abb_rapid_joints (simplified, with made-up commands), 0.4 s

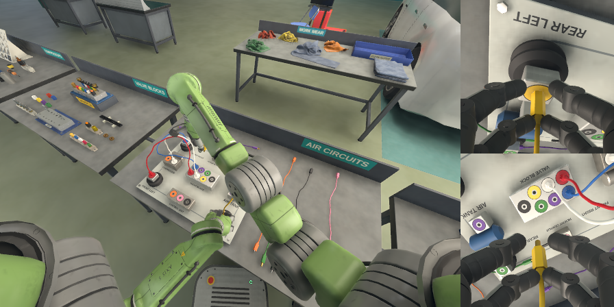R joints -37 37 63 12 49 -140 52, 547 132 312, 9 -3 -100, 79 61 5, 19, tips 19 -17 147, 18 18 147, -18 12 147, -18 -5 144. L joints -45 -54 47 112 14 -97 -29, 330 42 108, 47 -10 -87, 22 97 0, 19, tips 18 17 147, 18 -18 147, -18 -9 145, -18 11 146. Torso joints 745. Base. Camera 107 5 806, 63 2 -78, 3 -100 0
T_ROB_R: MoveAbsJ [-37.2,37.0,63.3,11.6,48.7,-139.7,51.8], v10, fine, tool0;
T_ROB_R: g_MoveTo 18.9;
T_ROB_R: Set_thumb [18.5,-17.2,146.6];
T_ROB_R: Set_index [18.4,17.7,146.8];
T_ROB_R: Set_middle [-18.4,12.1,146.8];
T_ROB_R: Set_ring [-18.4,-5.3,143.9];
T_ROB_L: MoveAbsJ [-45.1,-53.8,47.0,112.5,14.0,-97.1,-29.3], v10, fine, tool0;
T_ROB_L: g_MoveTo 19.3;
T_ROB_L: Set_thumb [18.4,17.5,146.9];
T_ROB_L: Set_index [18.4,-17.8,146.6];
T_ROB_L: Set_middle [-18.4,-8.7,145.0];
T_ROB_L: Set_ring [-18.4,11.1,145.6];
Set_torso [744.6];
Set_base [0.0,0.0,0.0];

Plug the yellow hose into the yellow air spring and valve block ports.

T_ROB_R: MoveAbsJ [-37.3,36.9,63.6,11.6,48.7,-139.8,52.0], v10, fine, tool0;
T_ROB_R: g_MoveTo 18.8;
T_ROB_R: Set_index [18.4,17.6,146.9];
T_ROB_R: Set_middle [-18.4,-1.1,141.5];
T_ROB_R: Set_ring [-18.4,10.4,135.4];
T_ROB_L: MoveAbsJ [-44.3,-53.9,48.4,112.3,16.3,-99.5,-29.3], v20, fine, tool0;
T_ROB_L: g_MoveTo 19.0;
T_ROB_L: Set_thumb [18.4,17.6,146.9];
T_ROB_L: Set_index [18.4,-17.9,146.6];
T_ROB_L: Set_middle [-18.4,10.7,136.3];
T_ROB_L: Set_ring [-18.4,-7.2,138.7];
Set_base [-0.1,0.0,0.0];
